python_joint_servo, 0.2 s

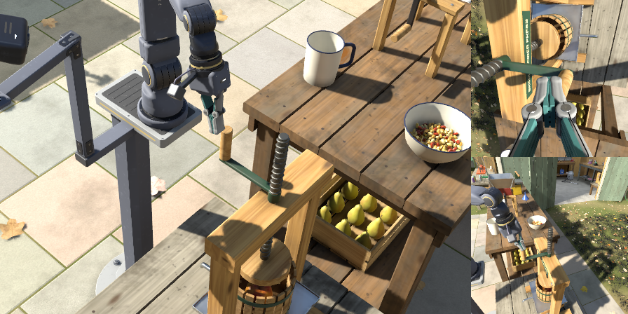R joints 20 -9 -8 102 4 70 58, 417 -152 1248, 30 -7 -95, -95 -7 -29, 0. Camera 1045 -931 2193, -41 56 -72, 76 64 6
arm.servo_j([0.350, -0.159, -0.143, 1.781, 0.063, 1.220, 1.006])
arm.gripper.move(0.000)

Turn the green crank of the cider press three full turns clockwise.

arm.servo_j([0.356, -0.164, -0.136, 1.805, 0.055, 1.187, 1.061])
arm.gripper.move(0.001)
